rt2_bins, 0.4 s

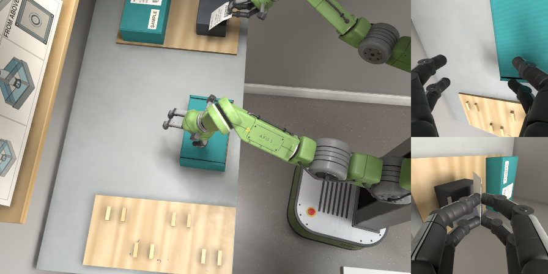R 686 -306 181, 77 9 -64, 63 8 77, 0, tips 18 -3 146, 18 8 146, -18 6 146, -18 -5 145. L 731 157 174, 48 -7 -87, -87 12 -49, 89, tips 18 52 147, 18 -53 147, -18 -53 147, -18 53 147. Base. Camera 557 551 1287, 9 -33 -94, -97 -25 0

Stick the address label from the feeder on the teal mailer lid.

0 140 199 133 128 132 127 255 128 128 128 128 128 128 128 128 128 128 128 128 128 130 128 128 128 128 73 128 128 128 128 128 128 128 128 128 128 128 128 128 128 128
